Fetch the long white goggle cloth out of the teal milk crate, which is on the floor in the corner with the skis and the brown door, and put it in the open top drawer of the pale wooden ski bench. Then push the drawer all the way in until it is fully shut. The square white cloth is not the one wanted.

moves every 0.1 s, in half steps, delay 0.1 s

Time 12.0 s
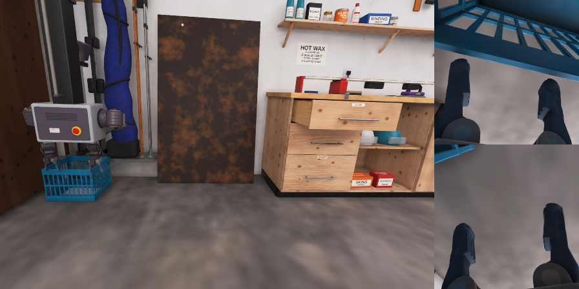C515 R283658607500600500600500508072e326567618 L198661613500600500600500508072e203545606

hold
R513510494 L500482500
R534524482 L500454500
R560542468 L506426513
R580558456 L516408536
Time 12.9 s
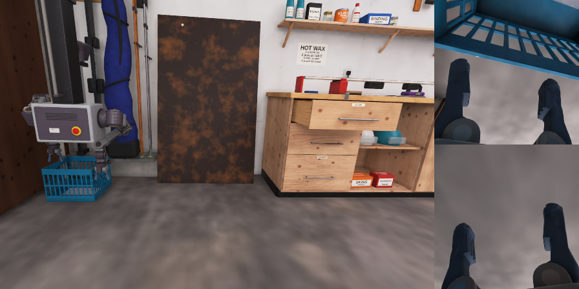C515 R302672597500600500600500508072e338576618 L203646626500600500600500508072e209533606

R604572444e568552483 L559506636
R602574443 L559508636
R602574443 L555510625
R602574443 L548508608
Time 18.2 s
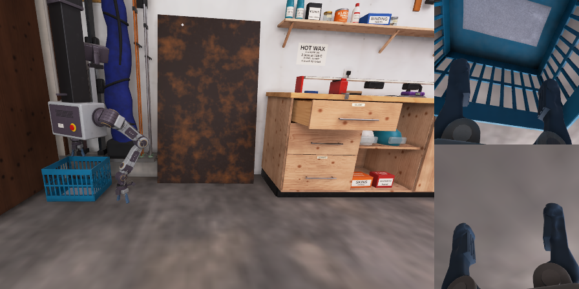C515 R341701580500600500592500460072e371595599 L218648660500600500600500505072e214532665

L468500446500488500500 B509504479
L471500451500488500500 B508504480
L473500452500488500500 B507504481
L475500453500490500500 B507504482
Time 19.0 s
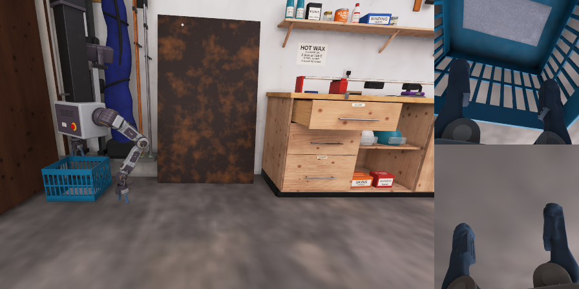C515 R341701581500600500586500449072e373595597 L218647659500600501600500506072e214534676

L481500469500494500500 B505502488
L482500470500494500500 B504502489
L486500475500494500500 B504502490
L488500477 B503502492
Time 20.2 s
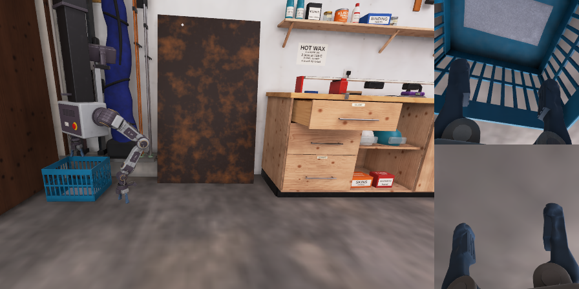C515 R341701581500600500584500445072e374595596 L217647658500600500600500507072e214536681

hold
L500500500
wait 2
R500504500 L500504500
R500514500e500514500 L500514500e500514500
R500524500e500524500 L500524500e500524500
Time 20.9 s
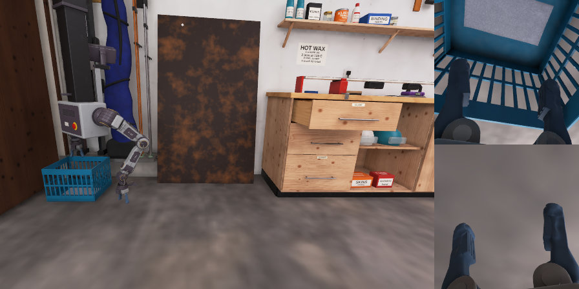C515 R342701581500600500584500445072e374595596 L217648658500600500600500507072e214536681

R500526500e501528501 L500526500e503526500
hold
hold
hold
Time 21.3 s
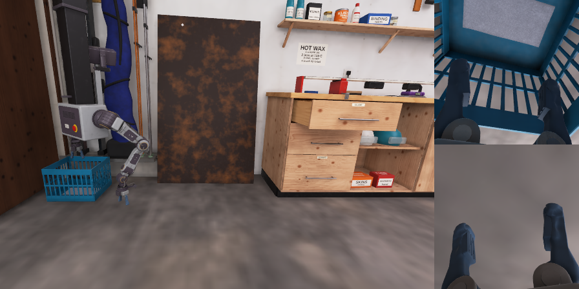C515 R341704581500600500584500445072e374598596 L217651658500600500600500507072e214539681

hold
hold
L500522500
L500546500
L501576499
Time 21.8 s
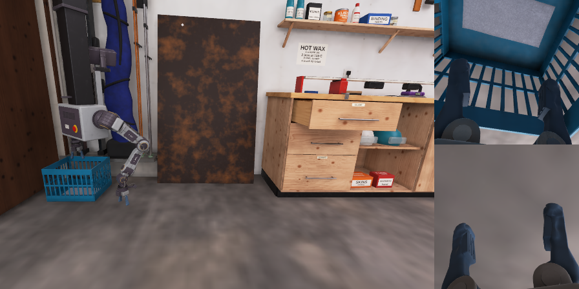C515 R342705582500600500584500445072e374599596 L217653658500600500600500506072e213542681

L501598499
L501606499
L494606503e461606469
L493606504e505602494
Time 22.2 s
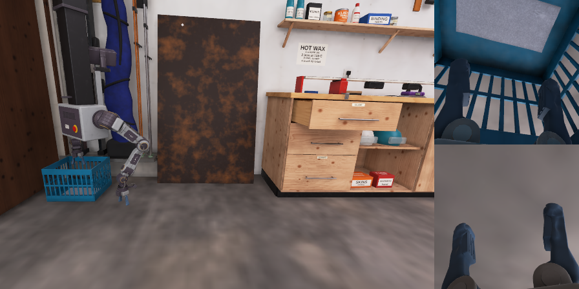C515 R341704581500600500584500445072e374598596 L218670658500600500600500506072e204558677

L495608506
L503600500
L507586496
L505558491
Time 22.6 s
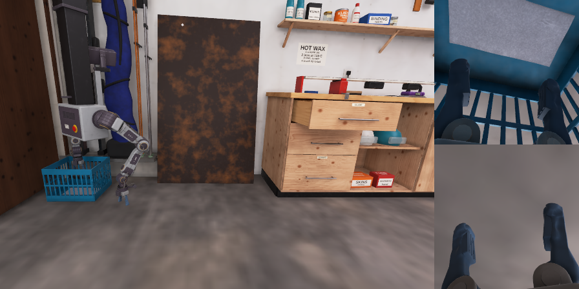C515 R342704582500600500584500445072e374598596 L217685659499600501600501506072e211573679

L501532493
hold
hold
hold
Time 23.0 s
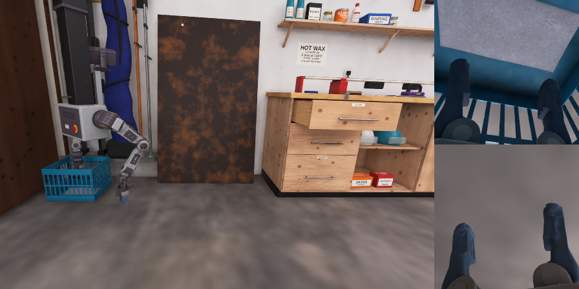C515 R341705581500600500584500445072e374598596 L217690658500600500600500507072e214577679

hold
L500526500
L499556501
L497592506
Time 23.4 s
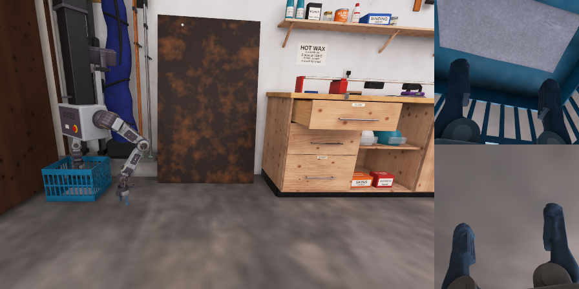C515 R341705581500600500584500445072e374598596 L217693659500600500600500507072e216580678

L500614506
L503626506
L503626503
L503612500
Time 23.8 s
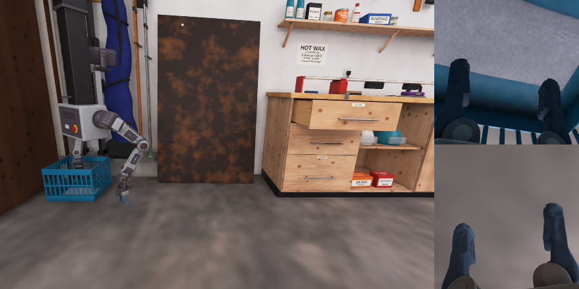C515 R342704582500600500584500445072e374598596 L217710660500600500600500506072e224598671

L501592499500498500500
L501562499
L500536500
hold
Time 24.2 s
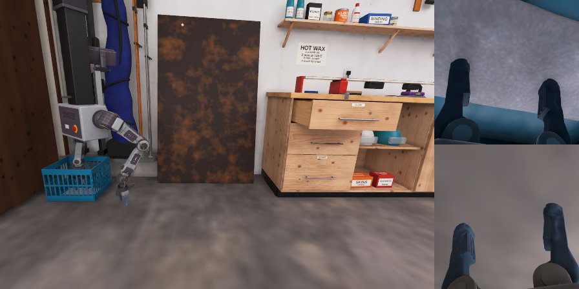C515 R342704581500600500584500445072e374598596 L217724659500600500600500507072e227609658

hold
hold
hold
hold
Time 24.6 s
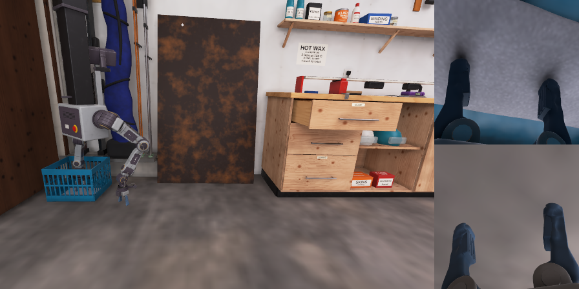C515 R342705582500600500584500445072e374598596 L217725659500600500600500507072e228610657

L500502503500500500490
L500502503500500500490
L500502503500500500490
L500502503
L502502504500500500490
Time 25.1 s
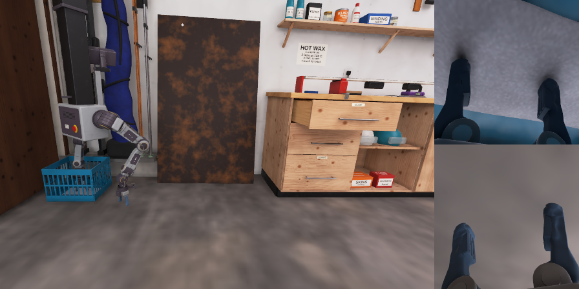C515 R341705581500600500584500445072e374598596 L217725660500600500600500507066e228610657

L502502504500500500490
L502502504500500500490
L502502504500500500490
L502502504500500500490
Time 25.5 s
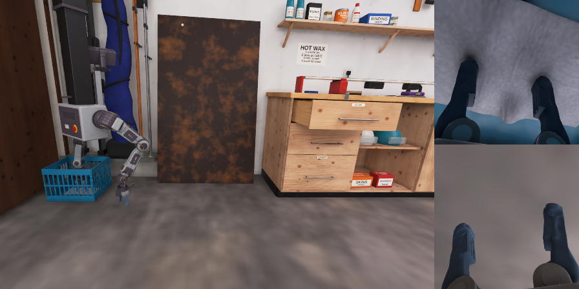C515 R341705582500600500584500445072e374599596 L217725660500600500600500507052e227610657

L502502504500500500490
L503500503500500500490
L503500503500500500490
L501500501500500500490
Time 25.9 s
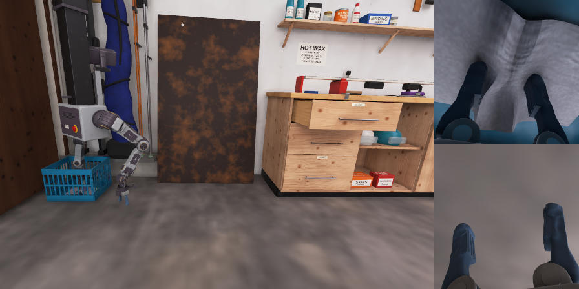C515 R341705582500600500584500445072e374599596 L217725661500600500600500508035e228610658

L500500503500502500490
L500498503500502500490
L500494503500500500490
L500476503500500500491
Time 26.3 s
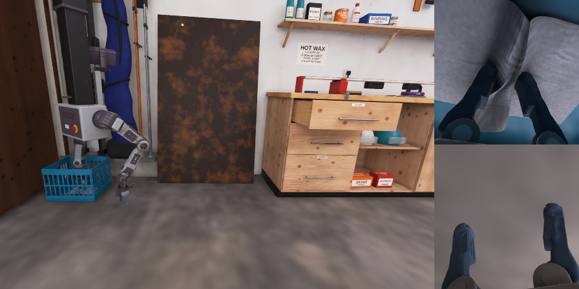C515 R342705581500600500584500445072e374598596 L217724662500600500600500507014e228609658

L500452503500500500493
L499420504500500500495
L499396504500500500495e463398589
R499500501 L499378507500502500500
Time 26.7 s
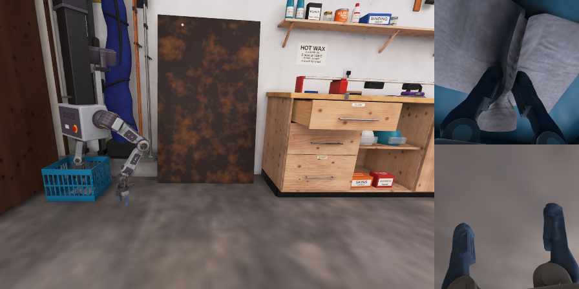C515 R342705581500600500584500445072e374598596 L217716662500600500600500507008e225599670

L499368507499504499500
L500364511499506499500
L500362514499508499500
L498362520500510500500
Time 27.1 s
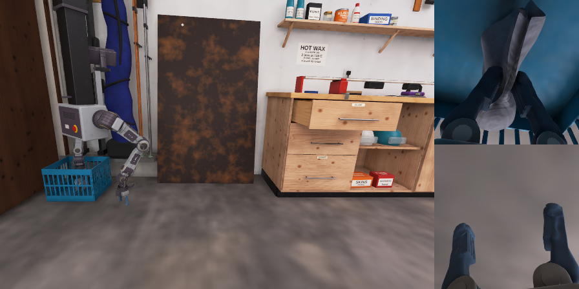C515 R341705581500600500584500445072e374599596 L216696664499600501600501505008e216579679

L499364524499512499500
Re500500500 L501370523499514499500e444368489
Re501500499 L502374521497514497500e479372496
L502372521499514499500
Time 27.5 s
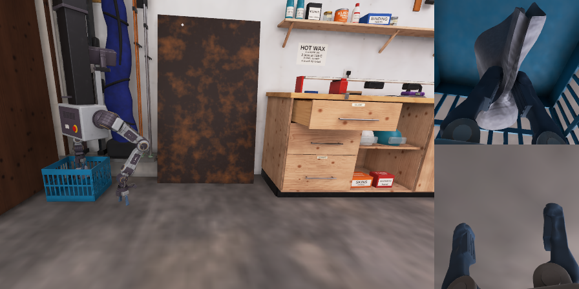C515 R341705582500600500584500445072e374599596 L215674668500600500600500498008e207557679

L498366528500514500500
L497360533500514503500
L497356535500516503500
L504356537500518503500
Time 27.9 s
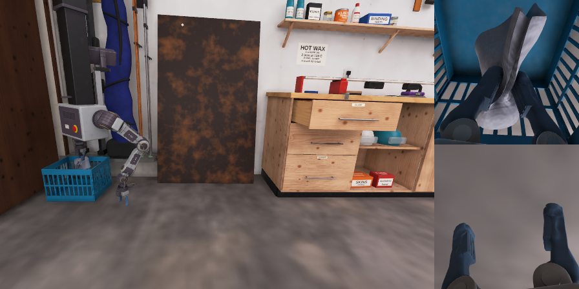C515 R342705582500600500584500445072e374599596 L216653672501600500599499490008e216535680

L513358536500520500500
L525362537500522500500
L538364538500526500500
L548368539500528500500
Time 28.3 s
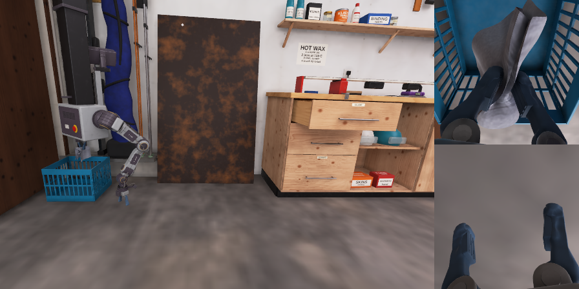C515 R341705581500600500584500445072e374599596 L219629679500600500597500477008e228513673

L556372539499530501500e599406417
L565376539499532501500e615426418
L573380539499534501500e622442417
L579382538500534500500e625460417
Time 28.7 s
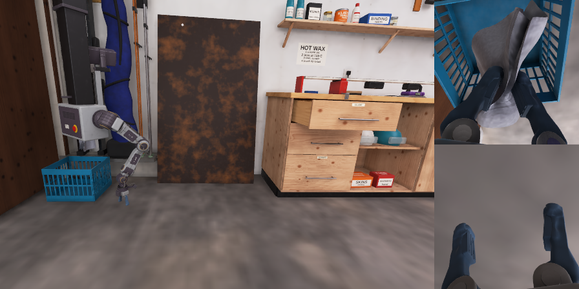C515 R341705581500600500584500445072e374599596 L227611684500600500593500464007e245500660

L582384538499534499500e615476418
L583384540499536499500e589482422
L583386540499536499500
L580388537500536500500
